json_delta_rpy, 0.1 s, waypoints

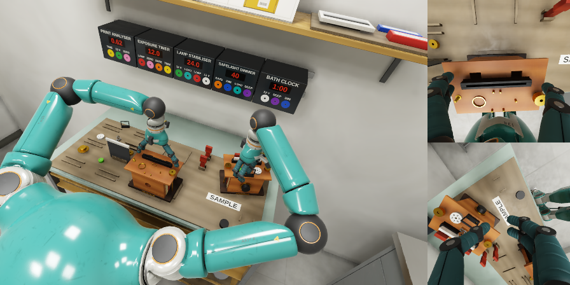R 431 -346 227, 0 -1 -100, -89 47 -1, 29, tips 0 -24 145, 12 22 147, -12 22 146. L 424 -5 157, 0 -2 -100, -8 -100 2, 126, tips 0 83 141, 12 -82 142, -12 -84 141. Base. Camera -101 -327 823, 72 15 -68, 32 -94 13

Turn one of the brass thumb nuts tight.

{"right": {"position": {"x": -0.1, "y": 0.0, "z": 0.1}, "grip": 0.22, "thumb": {"thumb_x": 0.0, "thumb_y": -0.1, "thumb_z": 0.0}, "index": {"index_x": 0.0, "index_y": -0.5, "index_z": -0.1}, "middle": {"middle_x": 0.0, "middle_y": -0.6, "middle_z": -0.1}}, "left": {"position": {"x": 0.0, "y": 0.1, "z": 18.0}, "thumb": {"thumb_x": 0.0, "thumb_y": -0.2, "thumb_z": 0.1}, "index": {"index_x": 0.0, "index_y": 0.4, "index_z": 0.1}, "middle": {"middle_x": 0.0, "middle_y": 2.6, "middle_z": 1.9}}, "base": {"forward": 0.1, "left": -0.2, "turn_left": 0.0}}
